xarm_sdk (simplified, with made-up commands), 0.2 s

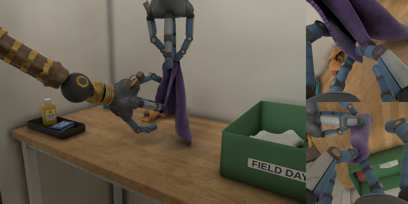R 516 -123 286, 10 0 -99, 40 -92 4, 4, tips 0 -7 178, 86 0 181, -1 16 180, -94 0 182. L 536 -66 116, 85 -41 -32, -43 -90 0, 2, tips 0 8 177, 70 0 179, 0 -14 180, -70 0 179. Base. Camera -181 -481 339, 83 50 -25, 52 -86 0
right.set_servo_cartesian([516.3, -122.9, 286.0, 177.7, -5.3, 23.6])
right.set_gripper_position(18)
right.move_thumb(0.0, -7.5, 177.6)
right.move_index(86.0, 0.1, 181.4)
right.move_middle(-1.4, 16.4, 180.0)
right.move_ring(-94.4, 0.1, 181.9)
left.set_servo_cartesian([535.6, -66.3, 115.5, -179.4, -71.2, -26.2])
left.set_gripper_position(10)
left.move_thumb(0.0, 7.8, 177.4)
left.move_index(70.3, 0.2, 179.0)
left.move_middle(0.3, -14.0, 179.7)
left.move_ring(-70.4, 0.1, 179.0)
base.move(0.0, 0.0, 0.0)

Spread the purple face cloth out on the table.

right.set_servo_cartesian([513.0, -124.5, 285.4, 177.0, -4.8, 32.1])
right.set_gripper_position(0)
right.move_thumb(0.0, -3.4, 175.5)
right.move_index(83.6, 0.1, 180.9)
right.move_middle(0.2, 9.3, 176.7)
right.move_ring(-91.6, 0.1, 181.9)
left.set_servo_cartesian([532.5, -65.9, 113.5, -179.2, -70.6, -27.1])
left.set_gripper_position(0)
left.move_thumb(0.0, 2.3, 174.2)
left.move_index(70.1, 0.2, 179.0)
left.move_middle(0.3, -6.2, 175.4)
left.move_ring(-70.1, 0.2, 179.0)
base.move(0.0, 0.2, 0.0)
